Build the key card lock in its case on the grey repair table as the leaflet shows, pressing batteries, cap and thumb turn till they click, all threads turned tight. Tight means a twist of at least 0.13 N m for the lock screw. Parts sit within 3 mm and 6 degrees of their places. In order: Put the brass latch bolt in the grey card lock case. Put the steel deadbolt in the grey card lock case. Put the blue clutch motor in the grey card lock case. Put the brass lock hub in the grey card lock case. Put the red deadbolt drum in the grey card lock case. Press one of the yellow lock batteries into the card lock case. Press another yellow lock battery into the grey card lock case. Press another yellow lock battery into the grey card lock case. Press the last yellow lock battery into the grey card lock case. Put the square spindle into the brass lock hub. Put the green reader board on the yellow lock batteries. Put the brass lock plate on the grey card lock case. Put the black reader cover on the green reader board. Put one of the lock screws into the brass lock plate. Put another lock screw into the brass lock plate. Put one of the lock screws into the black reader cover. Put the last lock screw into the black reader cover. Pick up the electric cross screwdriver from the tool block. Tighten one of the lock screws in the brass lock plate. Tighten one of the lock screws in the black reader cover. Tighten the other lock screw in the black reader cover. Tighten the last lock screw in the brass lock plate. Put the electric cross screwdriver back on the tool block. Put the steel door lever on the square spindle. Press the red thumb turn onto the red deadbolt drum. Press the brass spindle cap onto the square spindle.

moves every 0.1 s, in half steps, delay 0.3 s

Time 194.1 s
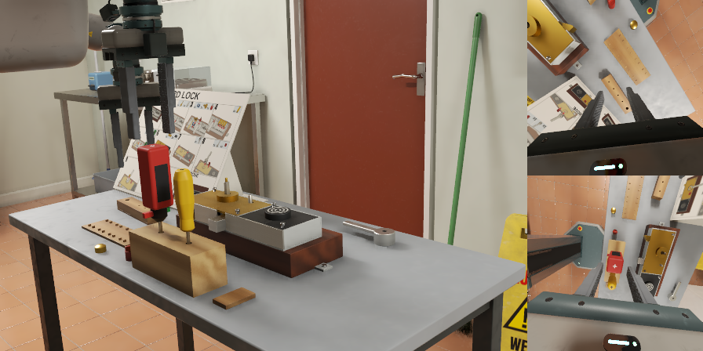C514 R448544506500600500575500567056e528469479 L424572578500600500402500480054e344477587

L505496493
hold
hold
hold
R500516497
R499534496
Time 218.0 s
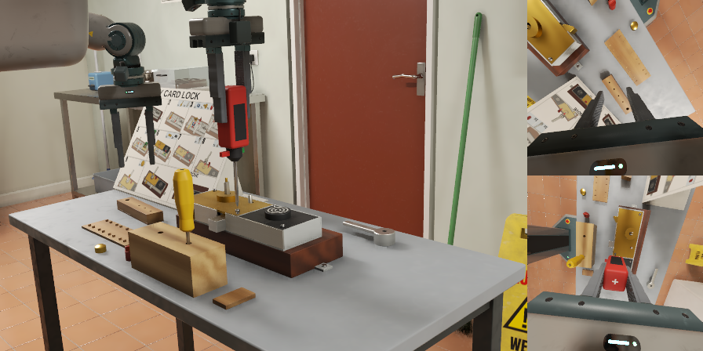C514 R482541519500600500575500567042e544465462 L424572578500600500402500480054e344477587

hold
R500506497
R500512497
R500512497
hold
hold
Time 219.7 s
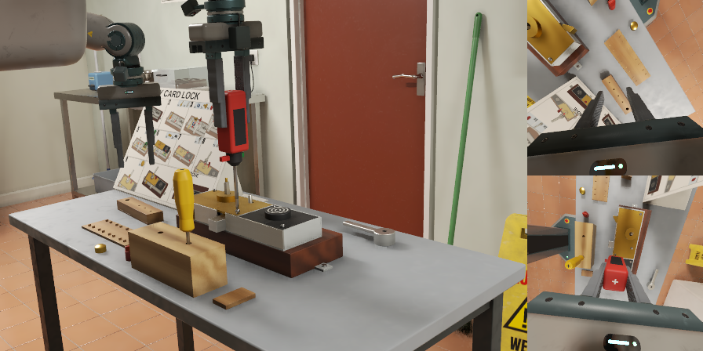C514 R481543519501600500574500567042e544467462 L424572577500600500402500480054e344477587

hold
hold
hold
hold
hold
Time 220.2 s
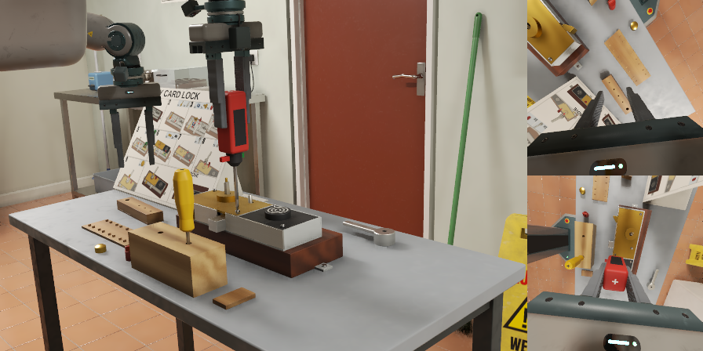C514 R481543519501600500574500567042e544467462 L424572577500600500402500480054e344477587

hold
hold
hold
hold
hold
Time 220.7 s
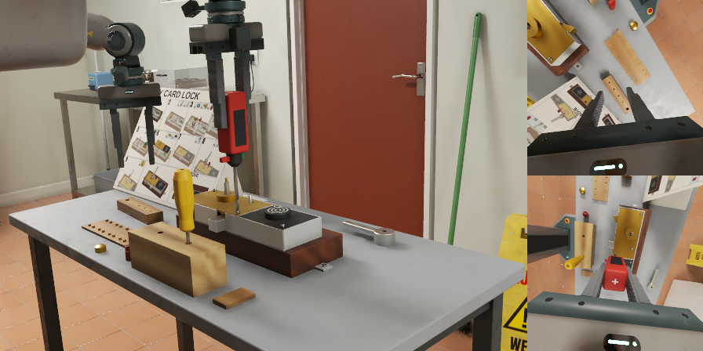C514 R481543519501600500574500567042e544467462 L424572577500600500402500480054e344477587

hold
hold
hold
hold
hold
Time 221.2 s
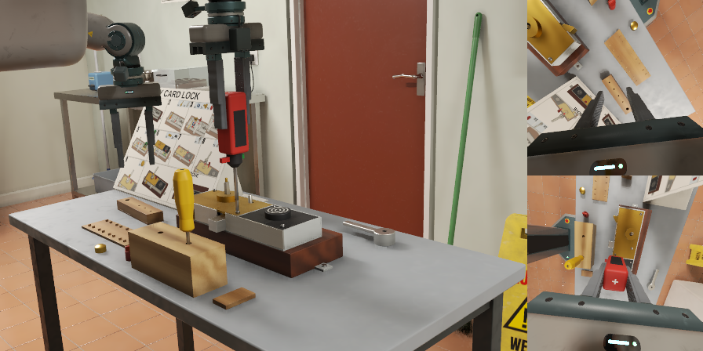C514 R481543519500600500574500567042e544467462 L424572577500600500402500480054e344477587

hold
hold
hold
hold
hold
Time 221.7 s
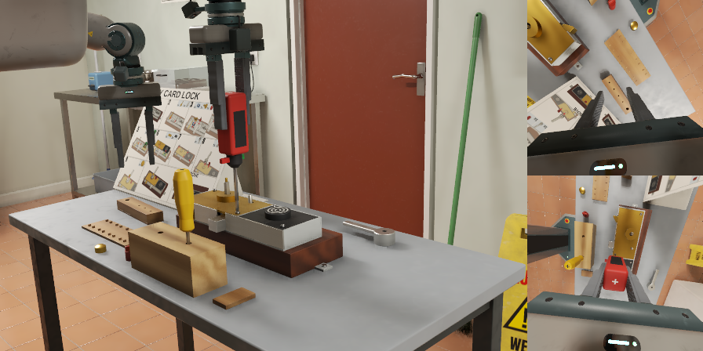C514 R481544519500600500574500567042e544468462 L424572577500600500402500480054e344477587

hold
hold
hold
hold
hold
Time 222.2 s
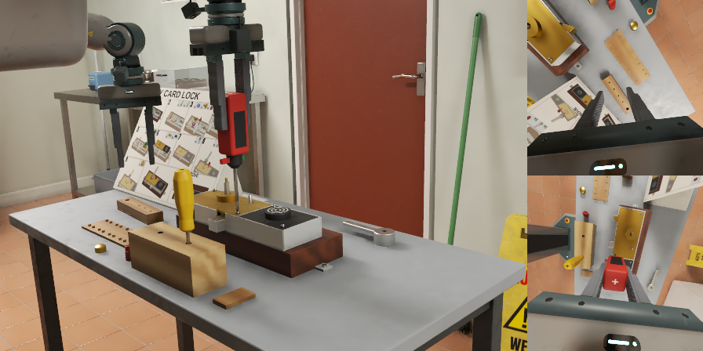C514 R481544519500600500573500568042e544467462 L424572577500600500402500480054e344477587

hold
R501490494
R501474494
R499464496e501474502
R498456494
R485446491
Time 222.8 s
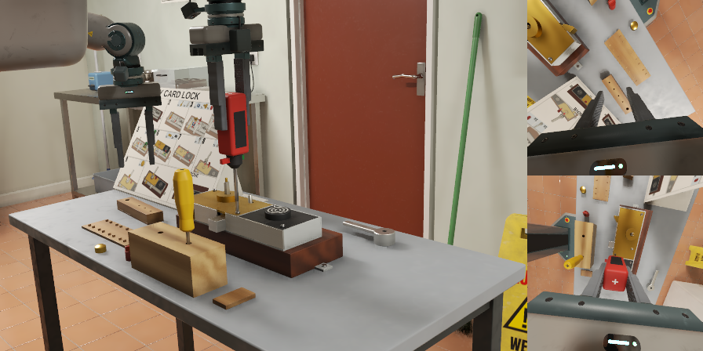C514 R481544519500600500573500568042e544467462 L424572578500600500402500480054e344477587

R466438484
R430436469
R401474455
R384506453
R379518454
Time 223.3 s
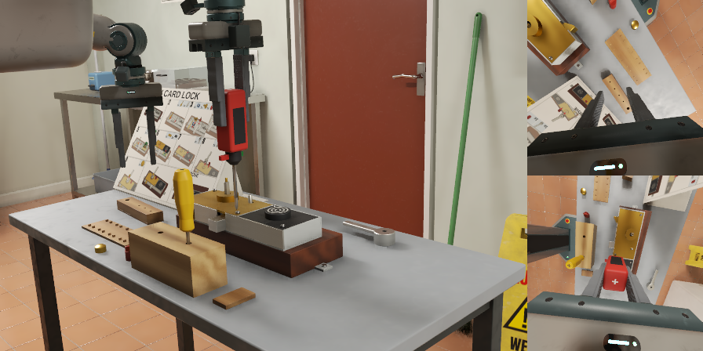C514 R477536517500600500575499567042e543462464 L424571577500600500402500480054e344477587

R385526455
R398532455
R424532464
R451530475
R476518486
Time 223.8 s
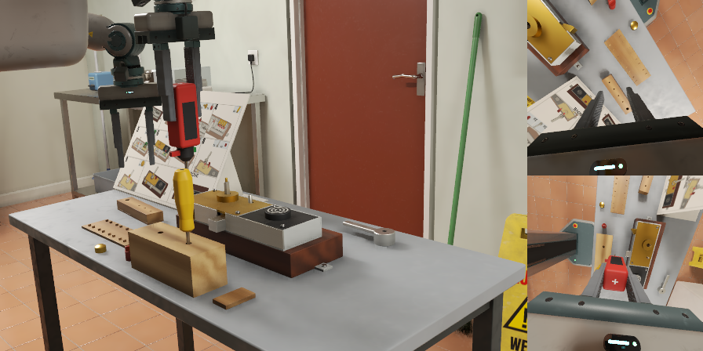C514 R456539510501600500575499567042e532466476 L424572578500600500402500480054e344477587

hold
hold
hold
hold
hold
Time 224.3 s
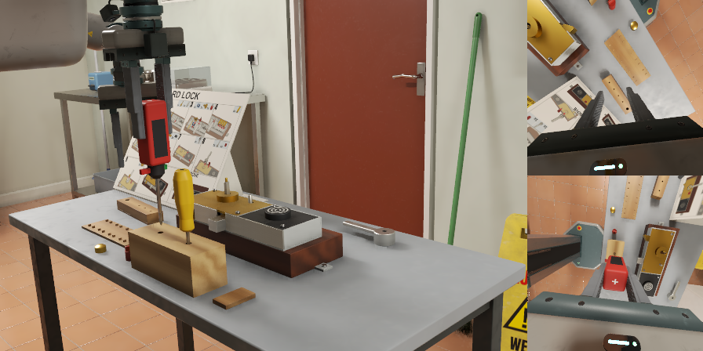C514 R448544506500600500575500567042e528470479 L424572578500600500402500480054e344477587

R499504496
R498514494
R498522494
R499524496
R500524497
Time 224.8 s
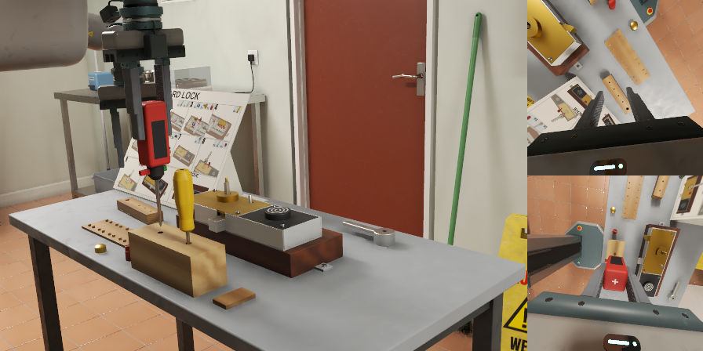C514 R448545506500600500574500567042e528471479 L424572578500600500402500480054e344477587

R500522497
R500514497
hold
hold
hold
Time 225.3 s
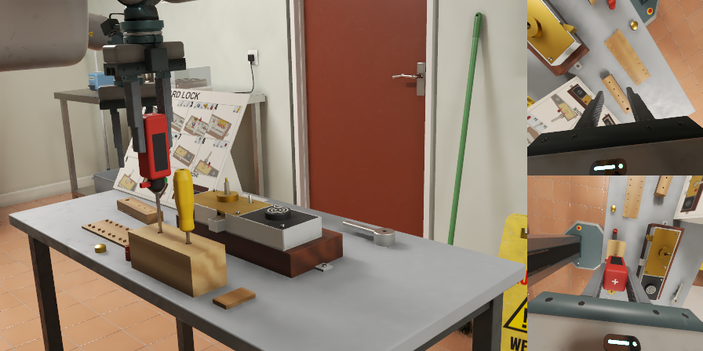C514 R448549506500600500574500567042e528474479 L424572577500600500402500480054e344477587

R500500497
hold
R499504496
R499522496
R499542496
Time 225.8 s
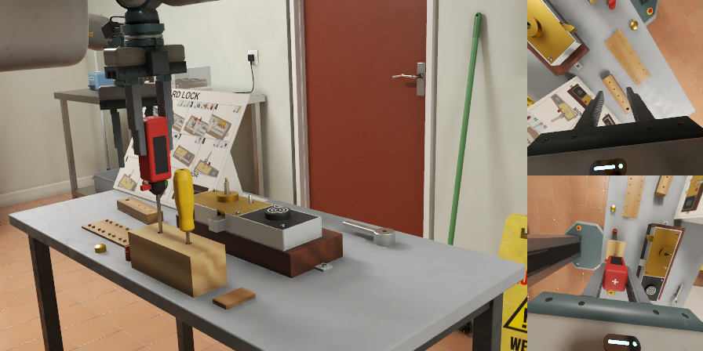C514 R448551506500600500575500567042e528475479 L424572578500600500402500480054e344477587

R499556496e496534495
R500556497e496532495
R500546497
R499530496
hold
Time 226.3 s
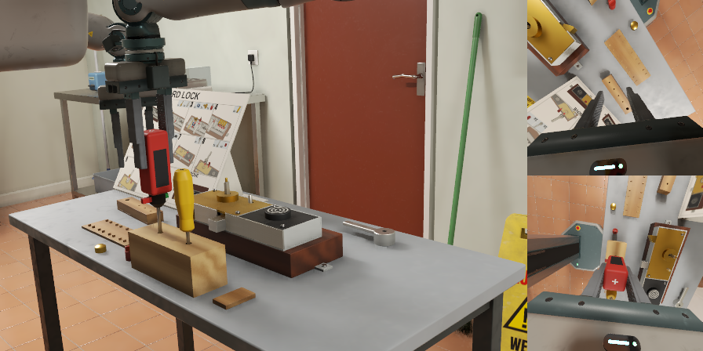C514 R448559506500600500574500567042e527480478 L424572578500600500402500480054e344477587

hold
hold
R500500497500500500514
hold
hold
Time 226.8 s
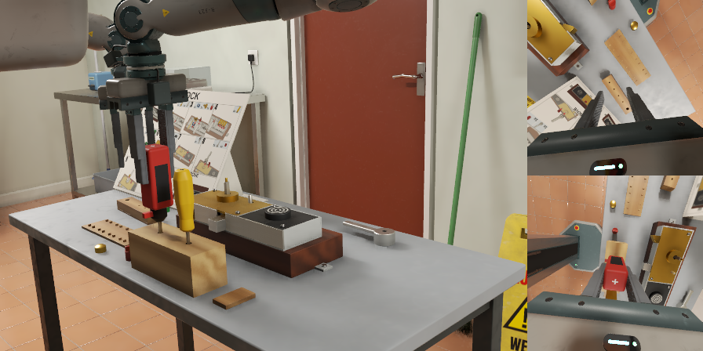C514 R448563506500600500574500567042e527482478 L424572578500600500402500480054e344477587

hold
R499496496
R499484496
R500468497
R500446497
R500428497
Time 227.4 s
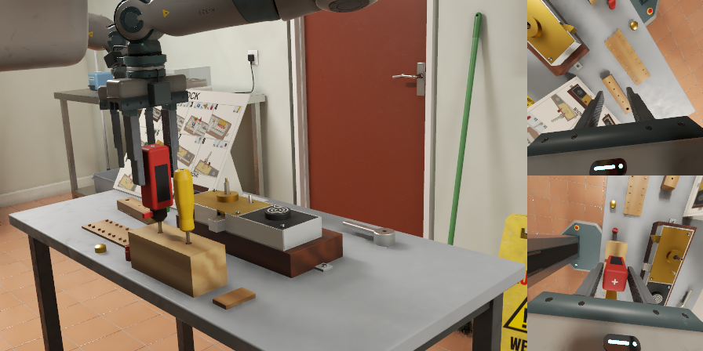C514 R448563506500600500575500567056e527482478 L424572578500600500402500480054e344477587

R499420496
R503418497
R518432500
R544450506
R579474510
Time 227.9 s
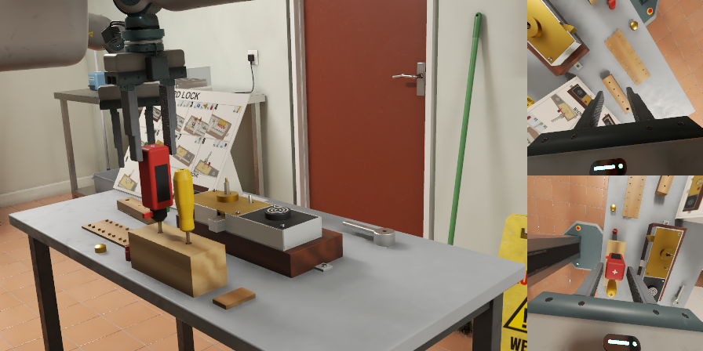C514 R448548506500600500575500567056e528474479 L424572578500600500402500480054e344477587

R608494517500502500497
R627512522
R634524524
R634532524500502500500e561500423
R634536524e553504425 Le505494503
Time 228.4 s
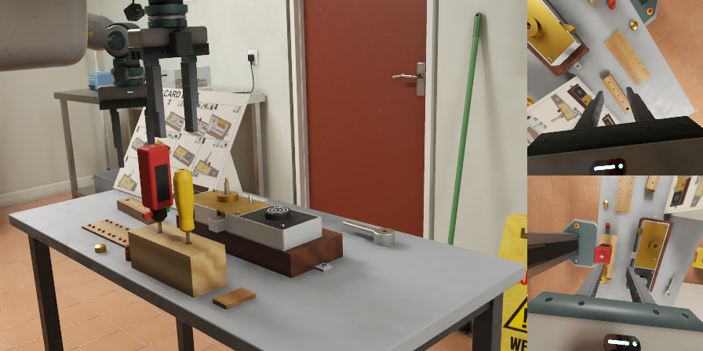C514 R463544509500600500575500566053e538469469 L424572578500600500402500480054e344477587

R634540524502504499500
R633542523
R634548521
R633550523502502499500
R632552521
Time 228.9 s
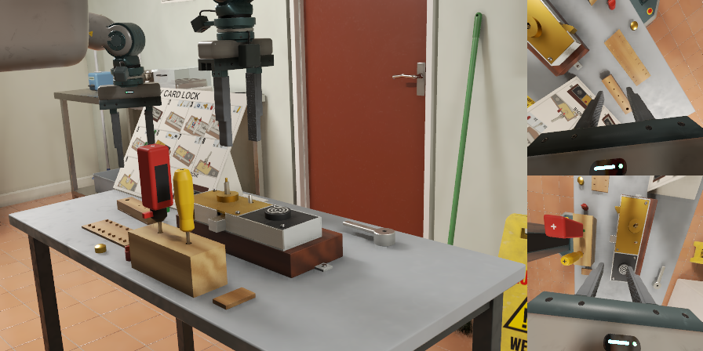C514 R490552514500600500576501565053e549470454 L424572578500600500402500480054e344476587

R627556522502502499500
R626560521
R624564522502504499500
R623570520
R619574521
